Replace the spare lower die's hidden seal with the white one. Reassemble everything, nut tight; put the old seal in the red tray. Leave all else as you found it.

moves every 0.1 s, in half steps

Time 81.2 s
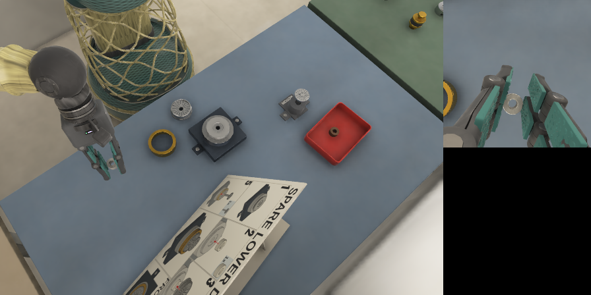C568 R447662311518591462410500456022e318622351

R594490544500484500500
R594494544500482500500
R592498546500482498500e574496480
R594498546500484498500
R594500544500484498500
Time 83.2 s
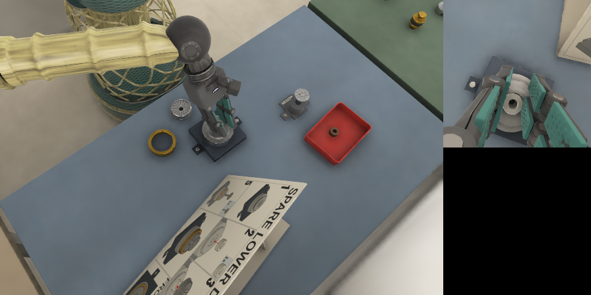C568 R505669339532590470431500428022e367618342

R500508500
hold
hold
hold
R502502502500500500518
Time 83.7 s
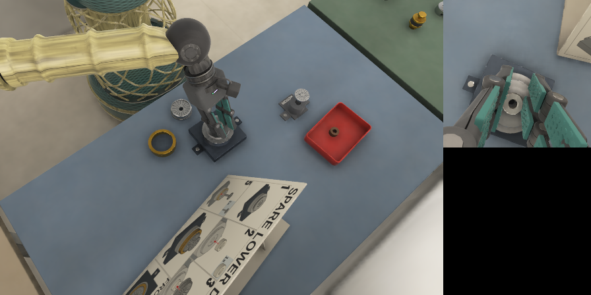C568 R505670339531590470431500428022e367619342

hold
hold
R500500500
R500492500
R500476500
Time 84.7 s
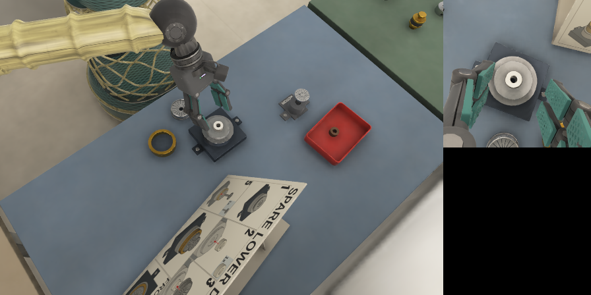C568 R499662343532590470431500428063e359615343

R426510552502502502500
R436522546502502502514
R450536536502502502500
R468540524
R484534512e490520498
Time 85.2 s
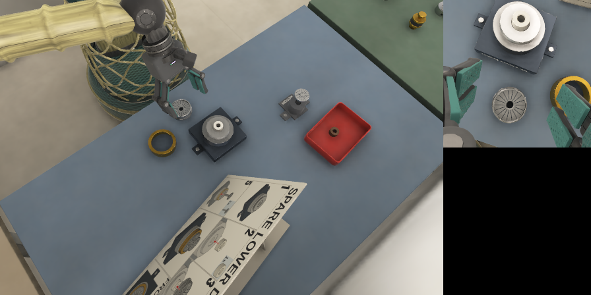C568 R481669356530590470429500429088e347617344

R496522506
R500510502
hold
hold
hold
hold
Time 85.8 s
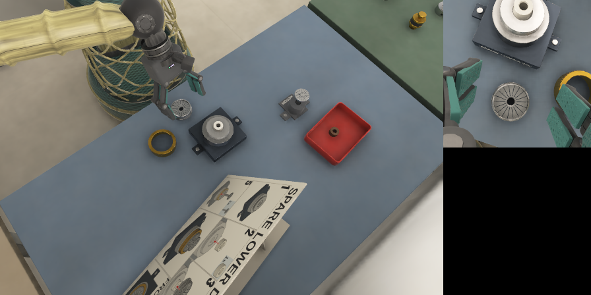C568 R481672356530591470429500429088e346619343

R500500500
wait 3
R500518500500502500484
R500534500
R500538500
R500532502
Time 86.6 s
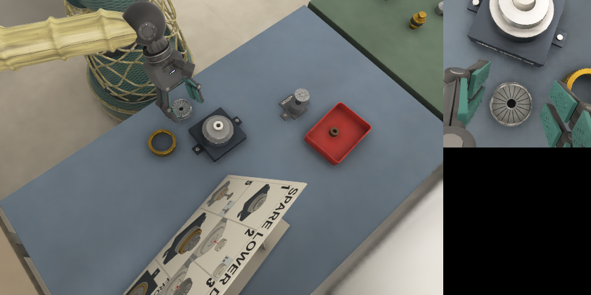C568 R481678356530591470429500430072e347621343

R500518502
hold
hold
hold
R500498500500500500465
hold
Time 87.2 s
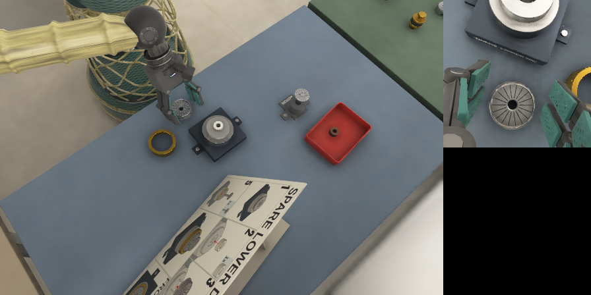C568 R480680356530591470429500430067e347622343

hold
hold
hold
hold
R502492500
R502476500
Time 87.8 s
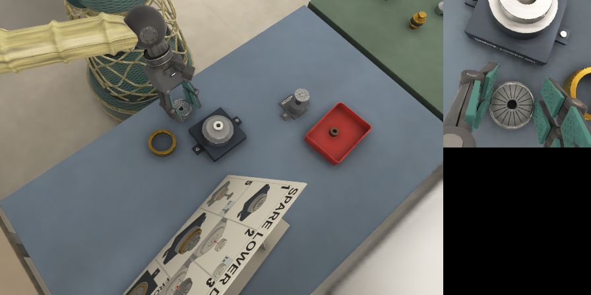C568 R481680356530591470429500430053e347622343

R506452496e502484502
R516430492e508476502
R530428482500498500500
R546440470
R560456460500498500500
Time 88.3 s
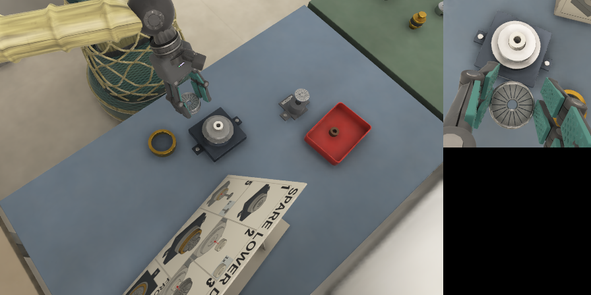C568 R487664352530591470429500429053e351615343

R568476454
R566490452498498500500e556502496
R560498458
R548506468498498498500
R530508480
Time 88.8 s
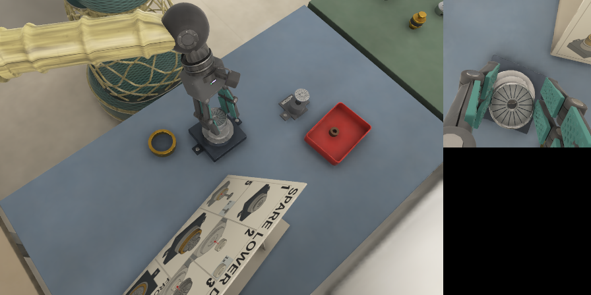C568 R504662339530591471431500428053e366615343

R514506490
hold
hold
hold
hold
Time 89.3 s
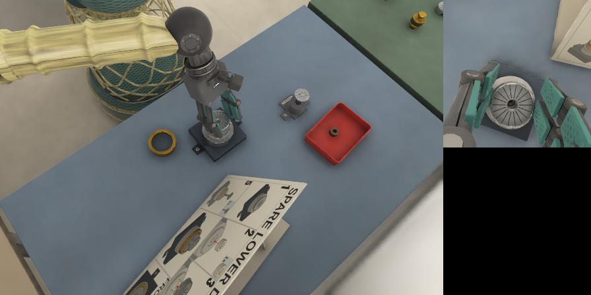C568 R505663338531590471431500428053e368615342

R500506502
R500514502
R500516502
R500514502
R500512502
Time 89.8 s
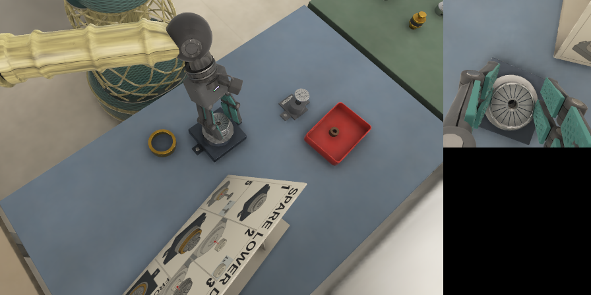C568 R505667339531590471431500428053e368617342

R500512502
hold
hold
R500502500
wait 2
R500500500
R500500498
hold
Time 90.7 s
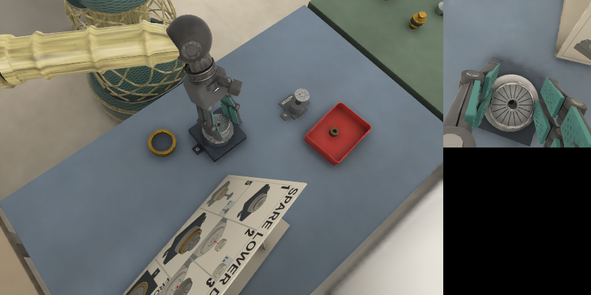C568 R505667339531591471431500428053e368617342

hold
hold
R500500500500500500519
hold
hold
hold
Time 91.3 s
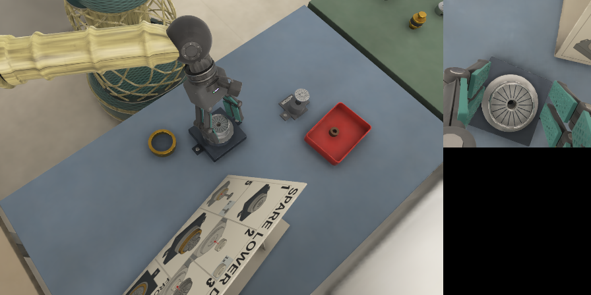C568 R505668338531591471431500428072e367617342

R500490502
R500474502500498500500
R494464500498486506504
R486466498492468514500e490488502
R476472496488448522504e486490502
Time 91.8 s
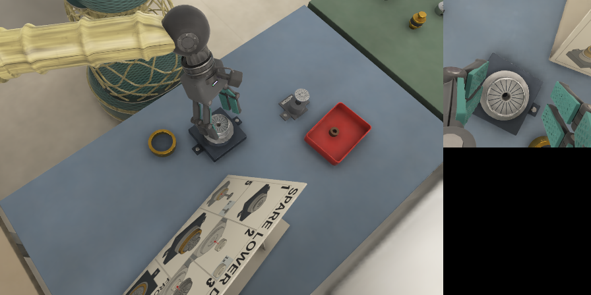C568 R504661338530591472440495420076e366614343

R470482496486432528500
R466490496486424530500
R464494494488420530500
R464496494490418528505e480502500
R464498496490416528500e482504500
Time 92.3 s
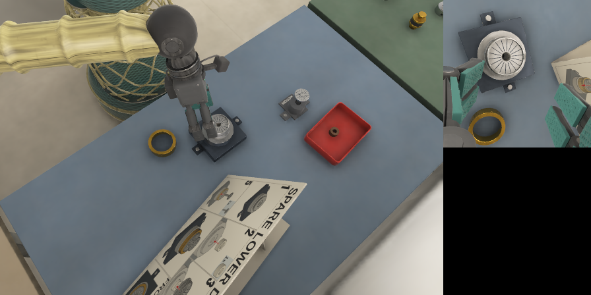C568 R493658337522596480520476405084e361612343

R464502494490416526500e482506500
R464500494492416524500e482506500
R464500496494416524504e484504500
R464504496496416522500e486504500
R466506494496416520500e486512498
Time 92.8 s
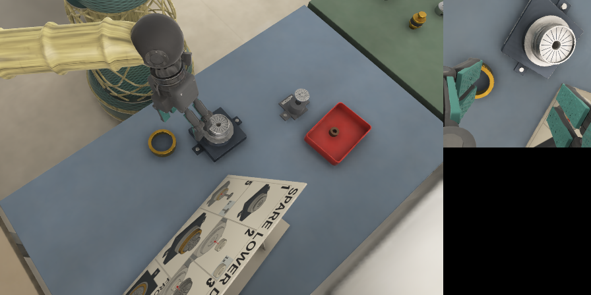C568 R484659335514598487581481445088e356614343

R464508494498414520503
R464512496500414518506
R466516496502414516500
R466520496502416516504
R466528496504414514500e484522498
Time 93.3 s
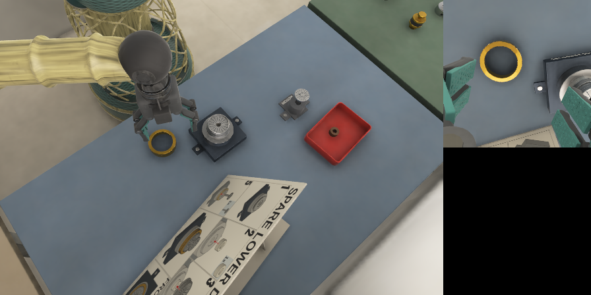C568 R473663334505600496595497531098e351617343

R468540496504422512503e484532496
R474552496504438508500e486534496
R482550498504458506500
R490542500502478504500
R498524500
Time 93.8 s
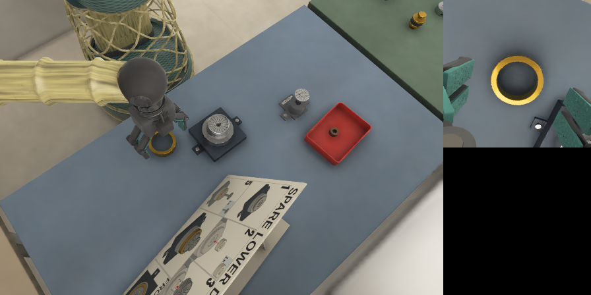C568 R468676333500600500573500568101e348625342

R500510502500498500500
hold
hold
hold
R502510500500500500484
R502520500
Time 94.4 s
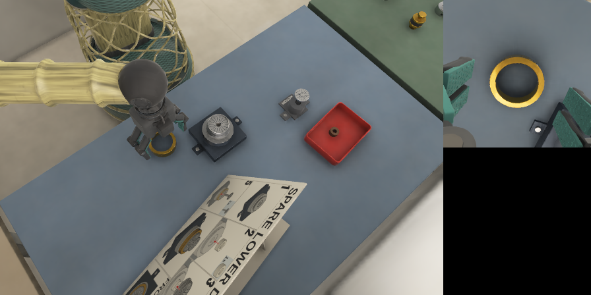C568 R468677333500600500573500569096e348625342

R500528500
R500528502
R500522502
R500516500
R500510500
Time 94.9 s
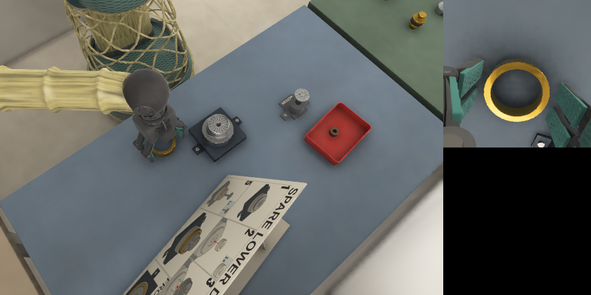C568 R468684333500600500573500569085e348628342

hold
hold
hold
hold
R502498500500500500468
hold
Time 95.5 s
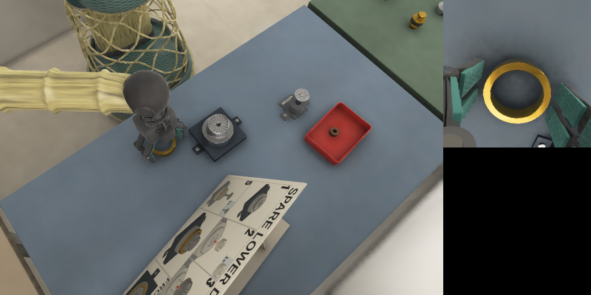C568 R468684333500600500573500569078e348628342

R500500502
hold
R500496500
R502480500
R504458502
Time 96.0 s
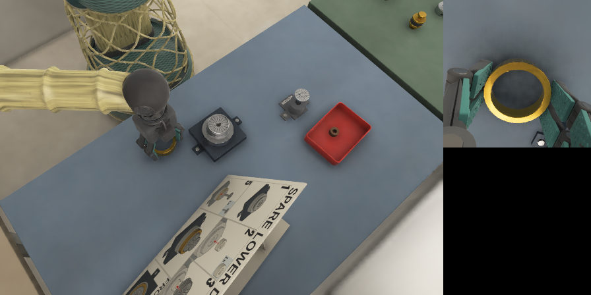C568 R468682333500600500573500569068e348627342

R516432506500492500500e518480500
R532416508500484500500
R550428510500476500500
R564444514498470500500
R570466516498468500500
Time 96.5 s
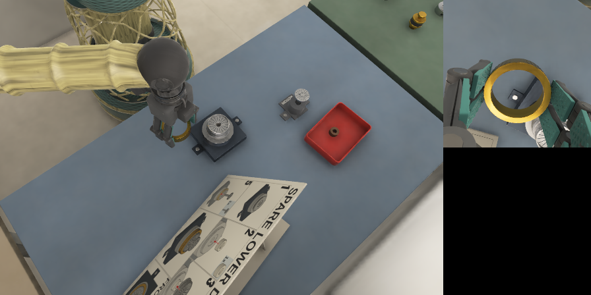C568 R480664335500600500557500582068e358620342

R570482516500466500500
R570492514500466500500
R570496516500466500500
R566500516498468500500
R558504514498472498500e554512502
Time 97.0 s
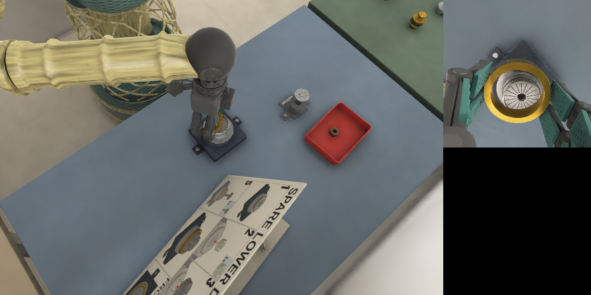C568 R499663339499600500529500596068e378618342

R540508508500480498500e536512502
R524512504500488498500e522506502
R510506504500494500500e508506500
Re502502500
hold
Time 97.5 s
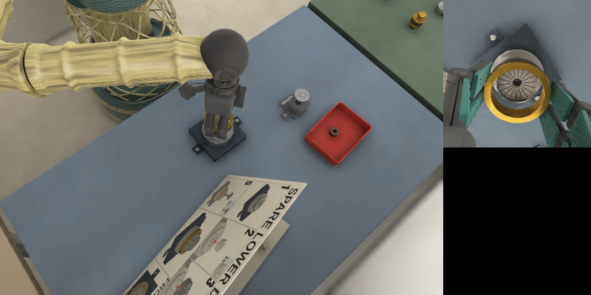C568 R504665340500600500521500598068e384620343

hold
R500508500
R502518500
R500524500
R500524500
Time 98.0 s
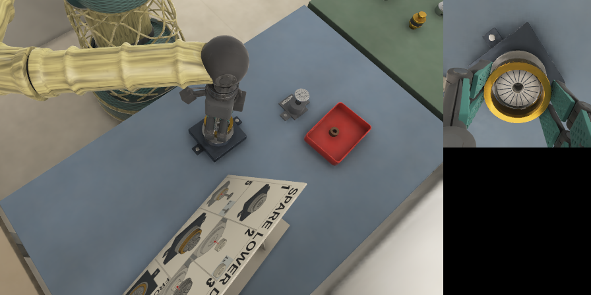C568 R504668340499600500521500598068e384622342

R500522502
R500520502
R500510500
hold
hold
R502504500500528500500
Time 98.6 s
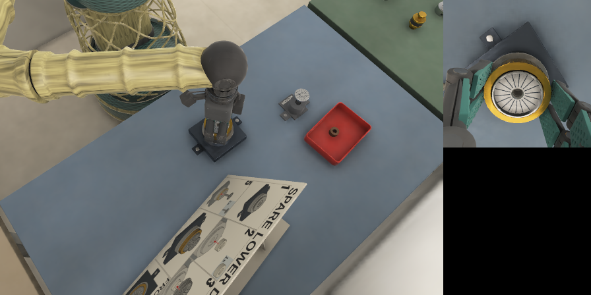C568 R504672340500600500521500598068e383623342

R502502500500556500500
R502502500500578500500
R502502502498594500500e498498500
R502502502498602500500
R502502502500602500500
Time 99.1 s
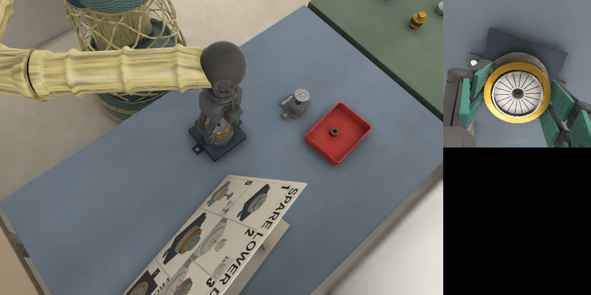C568 R503672340500600500582500557068e383621342

R504502502500602500500
R504502502500602500500
R504502504500602500500
R504502504500602500500e502490502
R506502502498602500500
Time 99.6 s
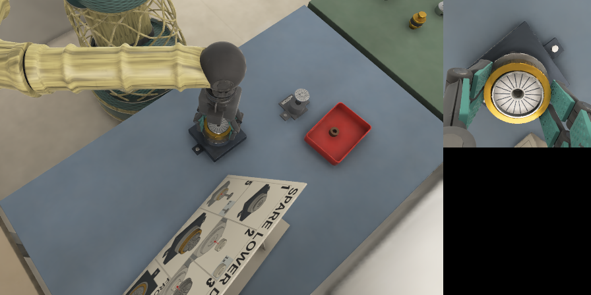C568 R503672340500600500594501465068e383617343

R506500502498600500500
R506500502500602498500
R506500502500604498500e500492502
R508500500498602498500
R508500500498602498500
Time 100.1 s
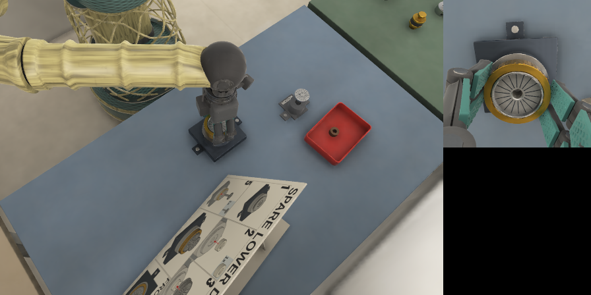C568 R503672340499600500525501403068e383613344

R508500500498602498500
R508500500498602498500
R508500500498602498500
R508500500498602500500e504482506
R508500500498604500500e504488504
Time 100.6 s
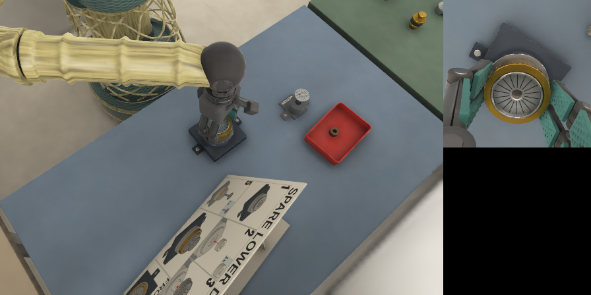C568 R503672341500600501435501424068e383608345

R508500498498602500500e504482506
R508500498496602500500e506476508
R508500498496602500500
R506498498498602500500
R506498498498602500500
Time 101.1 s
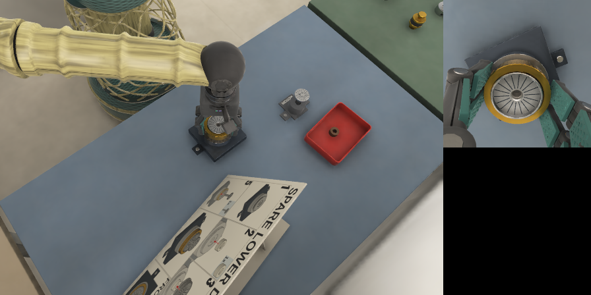C568 R503672341500600501400500501068e383603347

R506498498498602500500
R506498498500602502500
R506498498500600502500e510478510
R506498498500590500500
R506498498500574500500
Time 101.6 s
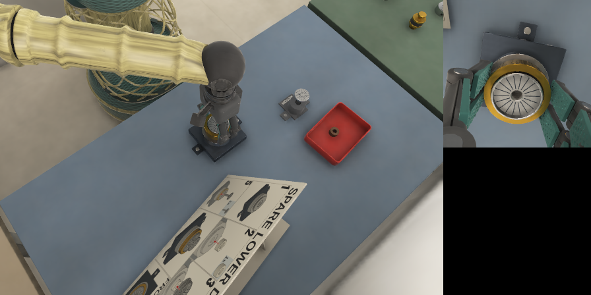C568 R503673341500600500449500586068e384596350

R506498498500548502500
hold
R506498498500504500500
hold
R506498498500500500514
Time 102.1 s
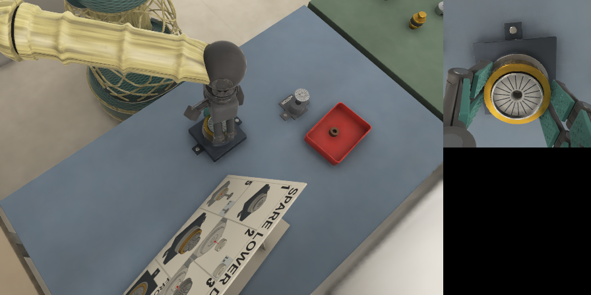C568 R503673341500600500469500595068e385594351

hold
hold
hold
hold
R500500502500482500500
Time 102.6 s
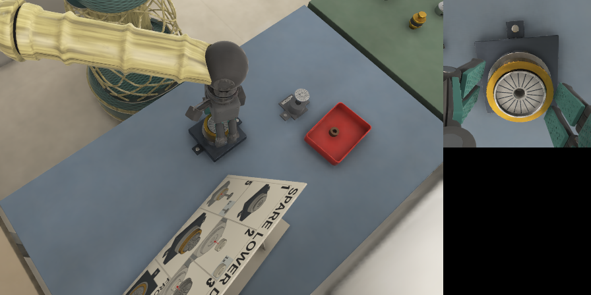C568 R504672340500600500468500595082e386594351

R500500502500454500500
R498500500500430500500
R498500500500412500500e492528488
R500500500500400500500
R502500500500398500500
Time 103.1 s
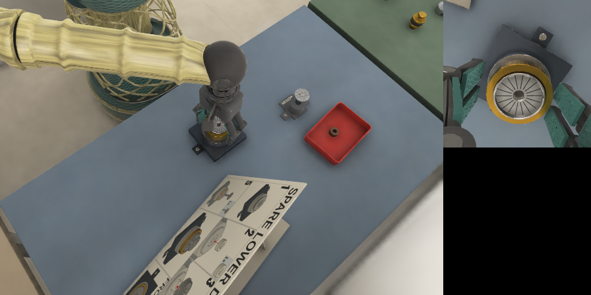C568 R504672340500600500415500553082e384599348

R500500502500400500500
R500500502500400500500e496528490
R500500500500400500500
R500502500500400502500
R500498502500398500500
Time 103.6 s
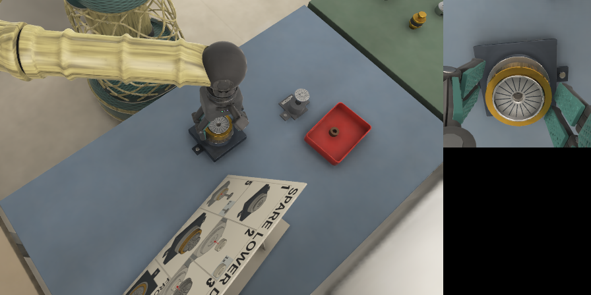C568 R504672340500600500408500460082e383605346

R500500502500398500500
R500500500500400500500e500526492
R502500500500400500500
R500500500500400500500
R500498502500400500500
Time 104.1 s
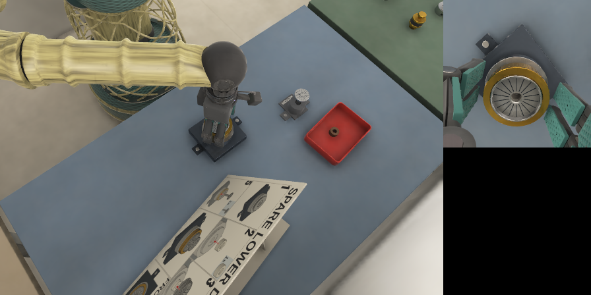C568 R504672340500600500481500402082e383611344

R500500502500400500500
R500502500500400502500e502520496
R500500500500398502500
R502500502500400500500
R500500502500400500500
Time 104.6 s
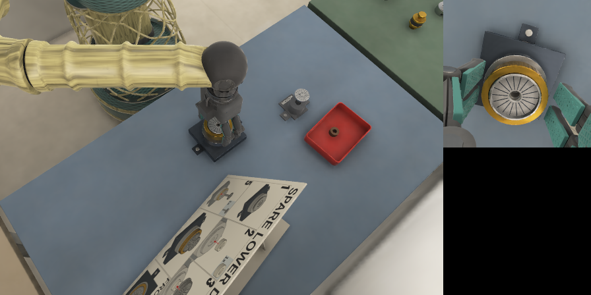C568 R504672340500600500570500428082e383615343

R500500500500398500500e500518496
R500500500500400500500
R500500500500400500500
R500500502500400500500e502518496
R500500502500400500500
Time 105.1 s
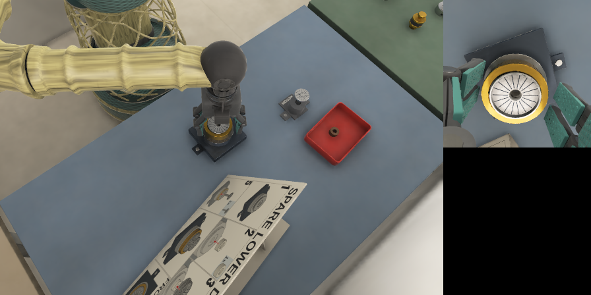C568 R504672341500600500598500517082e383620342

R500500500500402500500
R500500500500400502500
R500500500500400502500e502516498
R500500500500408500500
R500500500500422500500
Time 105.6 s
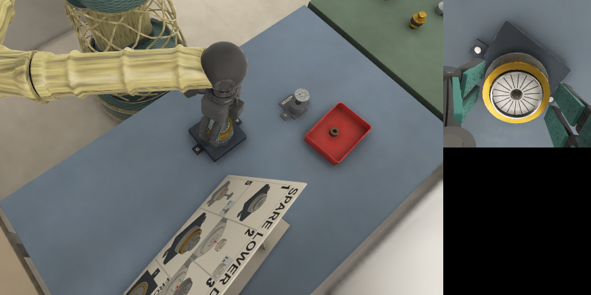C568 R504673340500600500552500585082e383623342

R500498502500444500500
R502498502500474500500
hold
R500500500
hold
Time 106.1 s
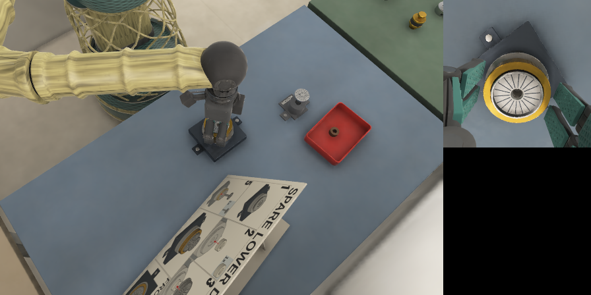C568 R504672340500600500521500598082e383624342

R500500502500500500471
hold
hold
hold
R500500502500512500500
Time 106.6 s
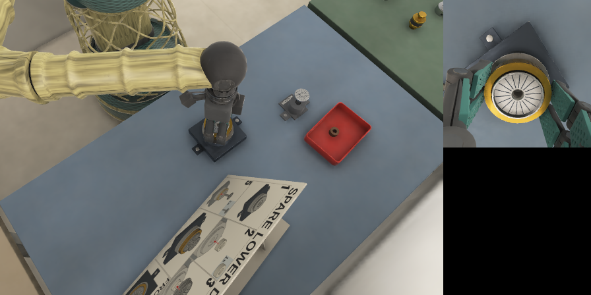C568 R504672340500600500521500598068e383624342

R500500502500538500500
R500500502500564500500
R502500502500586500500e500492502
R502500504500598500500
R502500504500600500500e500490502
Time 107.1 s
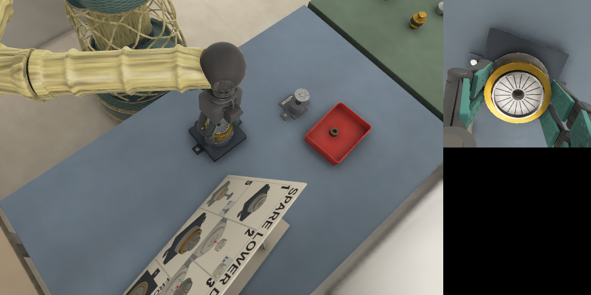C568 R503672340500600500581500559068e383621342

R502500504500602500500
R502500504500602500500
R504500504500602500500e502490502
R504500504500602500500
R504500504500604500500
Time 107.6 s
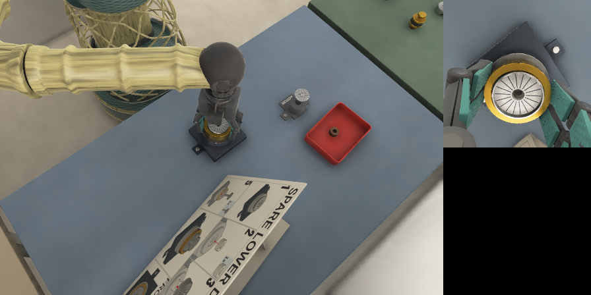C568 R503673340500600500594500467068e382618343

R506500504500602500500e504490502
R506500504500600500500
R506500502500602500500
R506500502500602500500
R506500502500602500500
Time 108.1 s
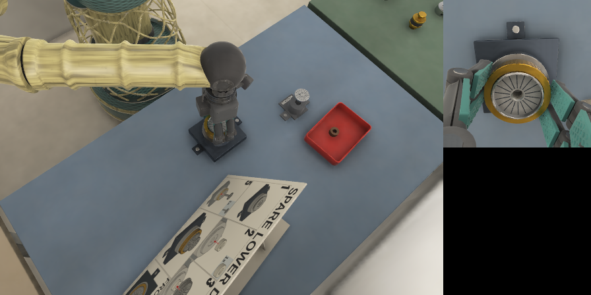C568 R503673340499600500526500404068e383614344

R506500502500602498500e502486504
R506500502500600498500
R506500502498602498500
R506500500498602500500e504486504
R506500500498602500500
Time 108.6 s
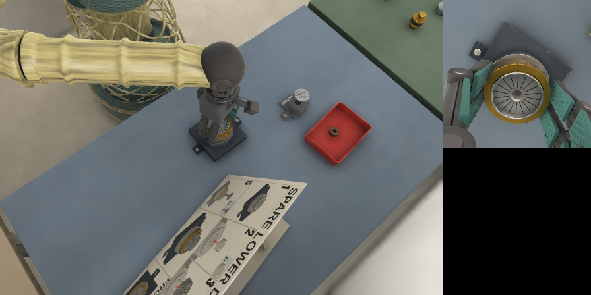C568 R503673341499600501436500423068e383610345

R506500500498602500500
R506500500498602500500
R506500500498602500500
R506500500498602500500
R506500500498602500500e506480508
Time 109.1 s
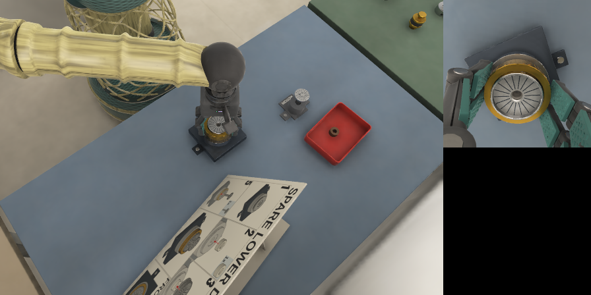C568 R503673341500600501400500509068e383603347

R504500500498602500500
R504500500498602500500
R504500500498604502500
R504500500500598502500e508476510
R504500500500584500500
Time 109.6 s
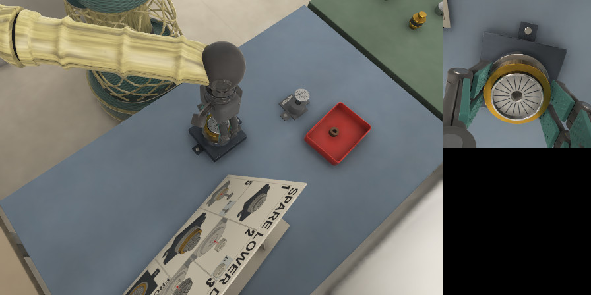C568 R503673341500600500442500582068e384597349

R504500500500564500500
R504500500500536500500
hold
R504498500500502500500
hold
R504498500500500500514
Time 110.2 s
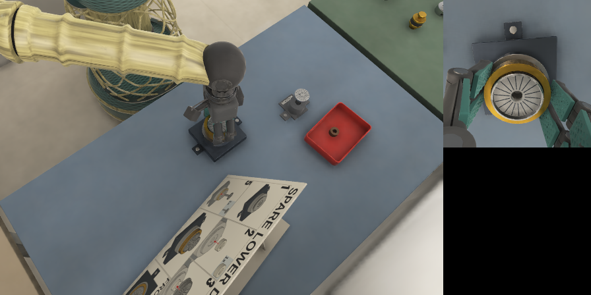C568 R503673341500600500469500595068e385594350

hold
hold
hold
R498500500500494500500
R500500500500472500500
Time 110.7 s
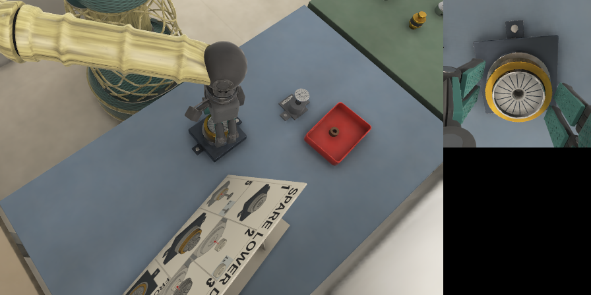C568 R504673340500600500467500594082e385595350

R500500502500444500500
R500500502500420500500e496528488
R500500500500406500500
R500500500500402500500
R500500502500398500500
